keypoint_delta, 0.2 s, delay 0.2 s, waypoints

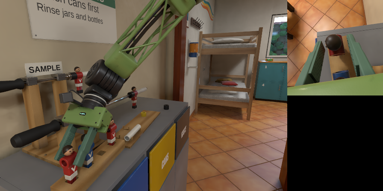R -176 240 345, -25 69 -67, -94 0 35, 44. Camera 1220, 0 24 97, 100 1 0

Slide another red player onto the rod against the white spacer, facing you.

R500499499469502513530502491
